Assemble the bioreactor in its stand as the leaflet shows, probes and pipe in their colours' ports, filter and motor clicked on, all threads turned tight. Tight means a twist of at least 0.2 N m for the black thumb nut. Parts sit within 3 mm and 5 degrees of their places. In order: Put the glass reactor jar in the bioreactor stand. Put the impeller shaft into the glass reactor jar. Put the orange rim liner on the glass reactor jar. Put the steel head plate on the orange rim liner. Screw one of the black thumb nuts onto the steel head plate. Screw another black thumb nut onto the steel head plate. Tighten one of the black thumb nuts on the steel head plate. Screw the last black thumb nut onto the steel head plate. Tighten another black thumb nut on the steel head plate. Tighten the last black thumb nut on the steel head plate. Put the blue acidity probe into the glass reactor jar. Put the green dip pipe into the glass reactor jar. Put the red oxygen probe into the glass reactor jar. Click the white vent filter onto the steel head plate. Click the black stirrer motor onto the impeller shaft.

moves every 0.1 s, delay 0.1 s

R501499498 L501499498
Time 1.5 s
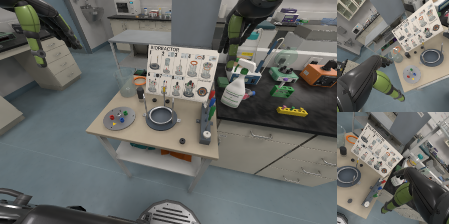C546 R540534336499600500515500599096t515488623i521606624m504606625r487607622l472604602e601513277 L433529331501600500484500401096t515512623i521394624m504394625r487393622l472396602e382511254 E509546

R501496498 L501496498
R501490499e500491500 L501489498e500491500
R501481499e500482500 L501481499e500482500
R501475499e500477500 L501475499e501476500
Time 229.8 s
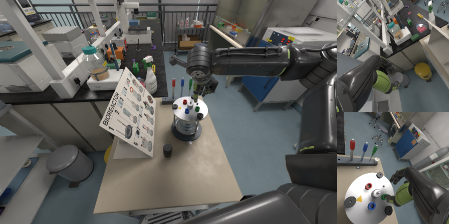C546 R535587354500600501567500574040t515519624i524574625m507575625r490540566l478539559e592530313 L382539301500600500526500403032t515477624i521429625m504430625r488429621l473428609e369547232 E485546

R503506474499519500500e485479500
R503509476499519500500e484482501
R503511478500518499500e485488503
R503511482500516499500e488496504
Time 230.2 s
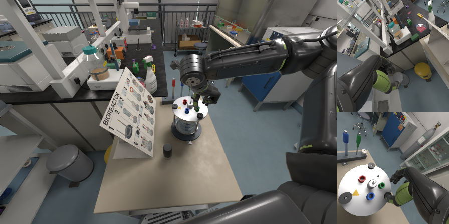C546 R536591344500600501585499552040t515519624i524574625m507575625r490540566l478539559e587523314 L382539301500600500526500403032t515477624i521429625m504430625r488429621l473428609e369547232 E485546

R502509486499512500500
R502506491499507500500
hold
hold
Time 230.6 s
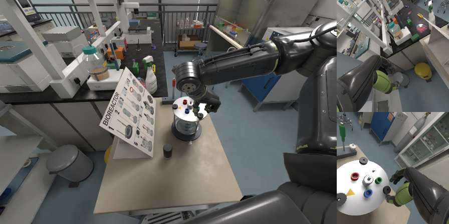C546 R537593340501600500591499542040t515519624i524574625m507575625r490540566l478539559e584523315 L382539301500600500526500403032t515477624i521429625m504430625r488429621l473428609e369547232 E485546

hold
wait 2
R501504501500500501500
R501509503
R501512503500500501500
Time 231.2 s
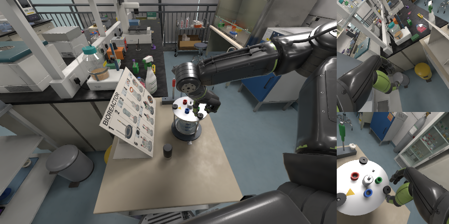C546 R537595341500600500591500542040t515519624i524574625m507575625r490540566l478539559e584524315 L382539301500600500526500403032t515477624i521429625m504430625r488429621l473428609e369547232 E485546

R501512501
R507508502
R512502505
R510499509
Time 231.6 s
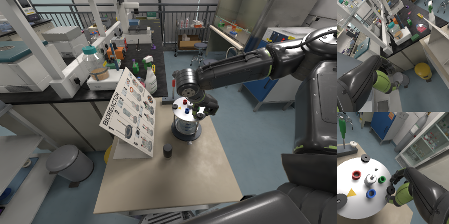C546 R538599342500600500591500542041t515518624i524574625m507575625r490540566l478539559e586526315 L382539301500600500526500403032t515477624i521429625m504430625r488429621l473428609e369547232 E485546

R506499513t500504500
R508500514t501508500
R513500511t500510499
R517500504t500510499
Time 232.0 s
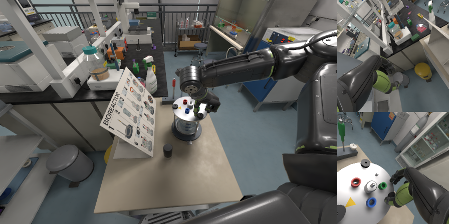C546 R541599348499600500591500542045t516514625i524574625m507575625r490540566l478539559e589528315 L383539301500600500526500403032t515477624i521429625m504430625r488429621l473428609e370547232 E485546

R518500497t498508499
R514499490e511498493
R508499485t498500500
R501499484t499497500
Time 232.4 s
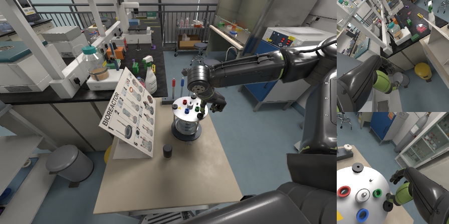C546 R546599346499600500591501542035t515524624i524574625m507575625r490540566l478539559e593527312 L383539301500600500526500403032t515477624i521429625m504430625r488429621l473428609e369547232 E485546

R495499486t500495500
R489499491t500494501
R485500495t500491501
R484500501t502488502
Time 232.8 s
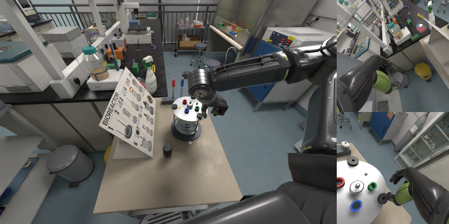C546 R544599341500600500591500542032t512527623i524574625m507575625r490540566l478539559e590527313 L382539301500600500526500403032t515477624i521429625m504430625r488429621l473428609e369547232 E485546

R484499507t505487502
R489499508t509489502
R495499505t512496501
Rt509502500
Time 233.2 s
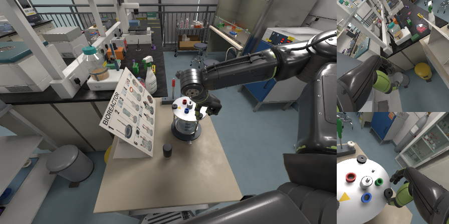C546 R540599343500600500591500542048t514512625i524574625m507575625r490540566l478539559e587527316 L382539302500600500526500403032t515477624i521429625m504430625r488429621l473428609e369547233 E485546

Rt504504500
Rt498506500
Rt496507499
R502499498t495508499
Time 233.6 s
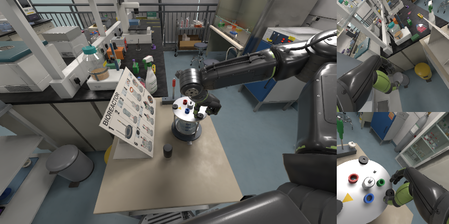C546 R539599343499600500591500542046t519513625i524574625m507575625r490540566l478539559e587527315 L383539301500600500526500403032t515477624i521429625m504430625r488429621l473428609e369547232 E485546

R503499498t495508499
Rt495508499
R504499499t495509499
Rt494510499
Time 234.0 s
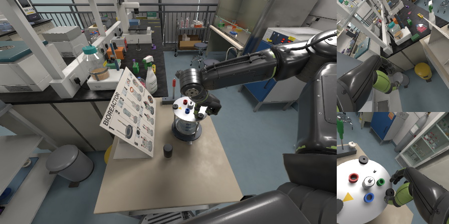C546 R540599342499600500591500542045t517515625i524574625m507575625r490540566l478539559e587527315 L383539301500600500526500403032t515477624i521429625m504430625r488429621l473428609e370547232 E485546

Rt494511498
R504499501t495512498
R504499507t496513498
R506499512t497514498
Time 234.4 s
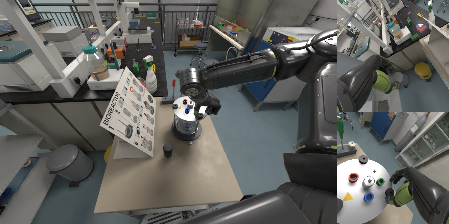C546 R540599343499600500591501542045t513514625i524574625m507575625r490540566l478539559e587527315 L383539301500600500526500403032t515477624i521429625m504430625r488429621l473428609e370547232 E485546

R511499513t500516498
R516499511t502519498
R520500504t500520497
R520500495t497515497
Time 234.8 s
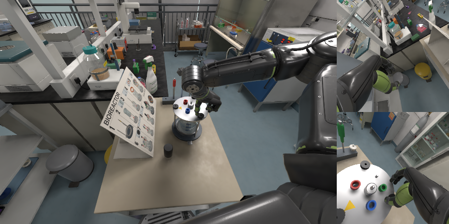C546 R543599348500600500591500542036t516523624i524574625m507575625r490540566l478539559e591528314 L383539301500600500526500403032t515477624i521429625m504430625r488429621l473428609e370547232 E485546

R514499489t498504499e511498493
R506498486t501492502
R499499485t502489502
R493499487t502490502
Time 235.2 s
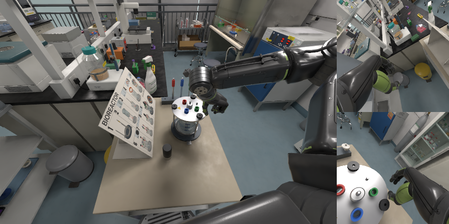C546 R547599344499600500591500542032t514527623i524574625m507575625r490540566l478539559e593527312 L382539301500600500526500403032t515477624i521429625m504430625r488429621l473428609e369547232 E485546

R489500491
R486500496t501493501
R485500502t502489501
R485499507t504487502
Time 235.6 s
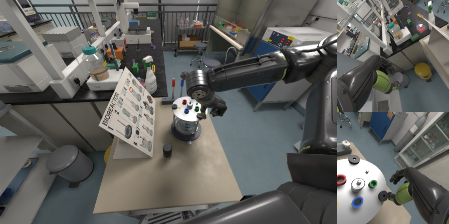C546 R543599341500600500591500542031t511528623i524574625m507575625r490540566l478539559e589527314 L382539301500600500526500403032t515477624i521429625m504430625r488429621l473428609e369547232 E485546

R489499507t508485502
Rt513481503
Rt515479503
Rt518477503
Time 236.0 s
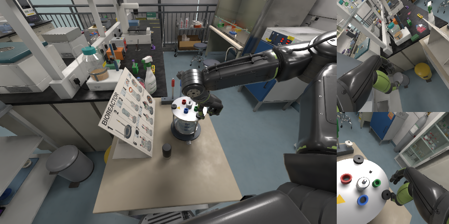C546 R541599342500600499591500542030t505530622i524574625m507575625r490540566l478539559e587527315 L382539302499600500526500403032t515477624i521429625m504430625r488429621l473428609e368547233 E485546

R495498501t520477503i500499500m500498500
R506497494t523476503
R514495491t524476502
R509492494t520479500
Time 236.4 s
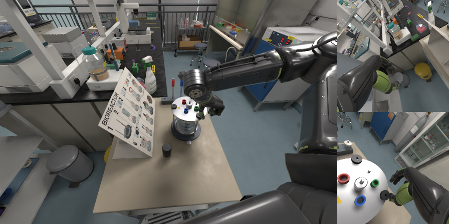C546 R544599340500600500590500543037t516521624i524573625m507573625r490540566l478539559e592527312 L382539301500600500526500403032t515477624i521429625m504430625r488429621l473428609e368547232 E485546

R502489498t513485499
R497486500t509489499e499491497
R494488501501497501500t508494500
R487493501500486500500t494507501
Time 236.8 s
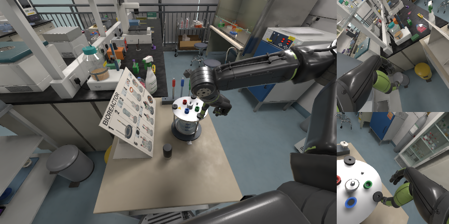C546 R546595339500600500590500543053t529505624i524573625m507573625r490540566l478539559e594525310 L382539302500600500526500403032t515477624i521429625m504430625r488429621l473428609e369547232 E485546

R481497502500476500500t489514501
R478499503500472500500t488514500
R480499502500475500500t492509499
R488499501500486500500
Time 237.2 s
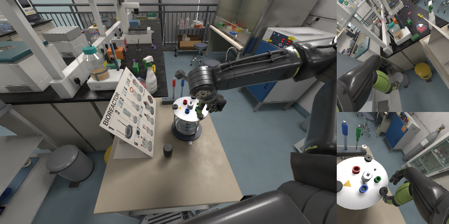C546 R538594340500600500570500571040t518518625i524573625m507573625r490540566l478539559e593525311 L382539301500600500526500403032t515477624i521429625m504430625r488429621l473428609e369547232 E485546

hold
hold
hold
hold
hold
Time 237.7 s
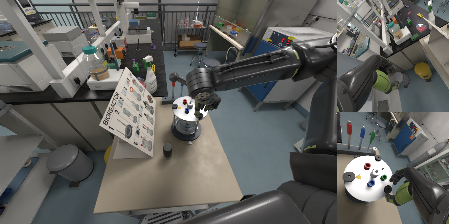C546 R536594341500600500565500576037t515521624i524573625m507573625r490540566l478539559e593525311 L382539301500600500526500403032t515477624i521429625m504430625r488429621l473428609e369547232 E485546

hold
hold
R500500500
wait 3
R501503499500499501500
R500507499e498500501
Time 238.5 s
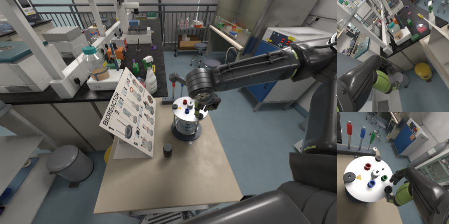C546 R535594341500600500565500576037t515521624i524573625m507573625r490540566l478539559e593525311 L382539301500600500526500403032t515477624i521429625m504430625r488429621l473428609e369547232 E485546

R500509499
R500508499
R501508499
R501507499
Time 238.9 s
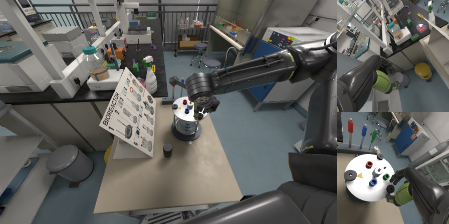C546 R535598341499600500564501576037t515521624i524573625m507573625r490540566l478539559e592526312 L382539301500600500526500403032t515477624i521429625m504430625r488429621l473428609e369547232 E485546

hold
hold
R501499499
hold
Rt500505500i500494500m500494500
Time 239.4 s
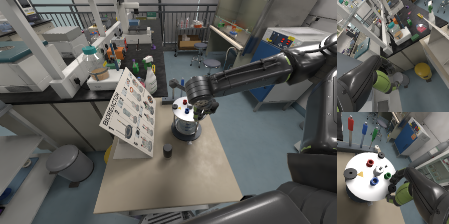C546 R535600341499600500564501577037t515521624i524573625m507573625r490540566l478539559e591526313 L382539301500600500526500403032t515477624i521429625m504430625r488429621l473428609e369547232 E485546

Rt500511500i500488500m500488500
Rt500511500i500488500m500488500
Rt500511500i500492500m500498500
Rt499500500i500499500m500497499
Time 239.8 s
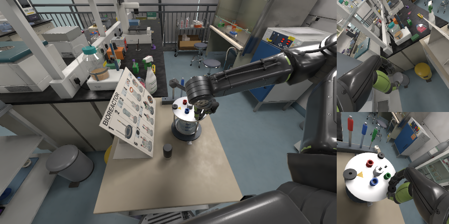C546 R535600341499600500564501577020t515529625i524563626m507566626r490540566l478539559e591526312 L382539301500600500526500403032t515477624i521429625m504430625r488429621l473428609e369547232 E485546

Rt501513495i499494497m499491496r500500499l501500499
Rt502526490i497487495m499483493r500500497l501500497
Rt504533485i497482493m499480491
Rt504533484m499479490r500500497l501500497
Rr500500497l501501497
Rt502526489i497488495m499483492
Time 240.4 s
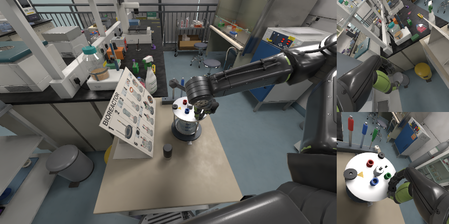C546 R535600341499600500564501577016t516532624i525560625m507565626r490540562l479539556e591526312 L382539301500600500526500403032t515477624i521429625m504430625r488429621l473428609e369547232 E485546

Rr500500497l500500498
R501499498500500500500t503529487i497486494m498481491r500501497l500500498
Rt503533485i497485494m498479491l500500498
Rr500501498l500501498
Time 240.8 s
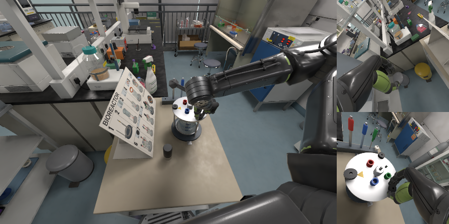C546 R535600341500600500564500577016t516532624i524560625m506565626r490541558l479540552e591526312 L383539301500600500526500403032t515477624i521429625m504430625r488429621l473428609e369547231 E485546

R501499498500501500500m500479490r500501498
R502499498500508500500i497485494l500501499
R502499498500516500500
R501499498500522500500r499501499l500501499
R501499498500526500500
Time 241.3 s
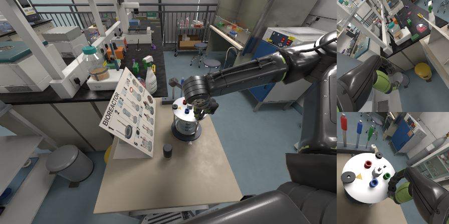C546 R535600341499600500575500566016t514532624i525560624m509566626r490541557l479541551e587526315 L383539301500600500526500403032t515477624i521429625m504430625r488429621l473428609e369547231 E485546

R502499498500525500500t507533485r499502499l500501500
R503499497500520500500e488499505
R503499496499512500500t513532485i497488495m495476489
hold
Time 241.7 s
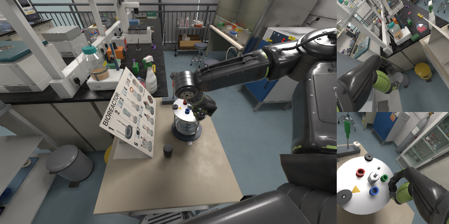C547 R535600341500600501592500540015t510533623i524557624m510568626r490543556l478542551e582526316 L383539301500600500526500403032t515477624i521429625m504430625r488429621l473428609e370547231 E485546

Ri497490496m495475488
Rt503529486i497488496m497472487
Rt496519491i497488495m501478491
Ri497486494
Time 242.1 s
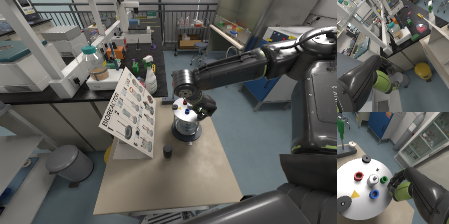C547 R535600341500600501593500538000t526547618i523556624m504562625r490543556l478542551e582526316 L383539300500600500526500403032t515477624i521429625m504430625r488429621l473428609e369547230 E485546

Rt496516492
Rt495505498i499493497m500487494r500499502l500499501
Rt491487504i501506500m500500498r500499504l501498505
Rt489472507i501515502m500509500r501497507l501497506
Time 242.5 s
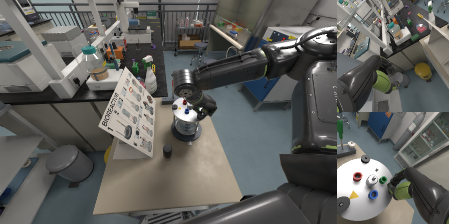C547 R536600341500600501593500538000t527550618i523556624m506562625r490542557l478541552e582526316 L383539300500600500526500403032t515477624i521429625m504430625r488429621l473428609e369547230 E485546

Rt488469507i501517502m500510500r500498507l501498506
Rt486467506i500512501m500509500r500499505
Rt490483501i500504500m500503500r500500502
Rt498498500r500500502l500500502
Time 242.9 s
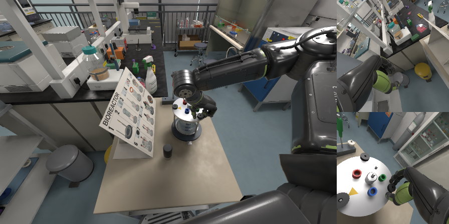C546 R535600340500600500593500538040t515518625i524573626m506573625r490540565l479539558e582526318 L383539301500600500526500403032t515477624i521429625m504430625r488429621l473428609e369547232 E485546

Rt501505500l500500501
hold
hold
Rt501502500
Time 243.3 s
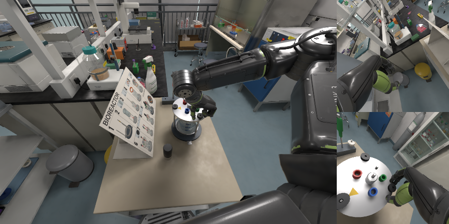C546 R535600341500600500593500538038t514520625i524573626m506573625r490540566l479539560e582526317 L382539301500600500526500403032t515477624i521429625m504430625r488429621l473428609e369547232 E485546

hold
hold
R501493500
R501486500
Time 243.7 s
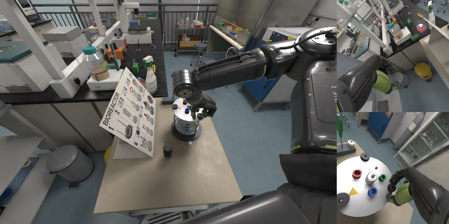C546 R535600341500600500593500538037t515521625i524573626m506573625r490540566l479539560e582526317 L382539301500600500526500403032t515477624i521429625m504430625r488429621l473428609e369547232 E485546

R501487499
hold
R502498499500490500500
R502499499500477500500
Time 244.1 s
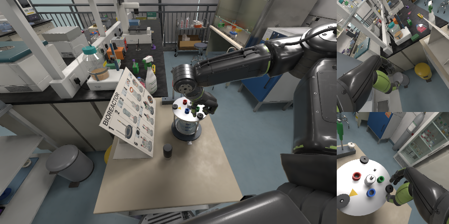C546 R535596341500600500592500539036t515521625i524573626m506573625r490540566l479539560e584525316 L382539301500600500526500403032t515477624i521429625m504430625r488429621l473428609e369547232 E485546

R501500499500470501500
R501500499501468501500e522500488
R501505499501477500500
R501512499
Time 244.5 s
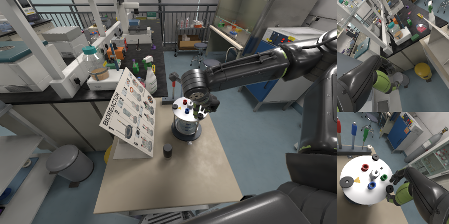C546 R535596341499600500567500574036t515521625i524573626m506573625r490540566l479539560e591525312 L383539301500600500526500403032t515477624i521429625m504430625r488429621l473428609e369547232 E485546

R501512499
R501505500500500500500
hold
R501499499
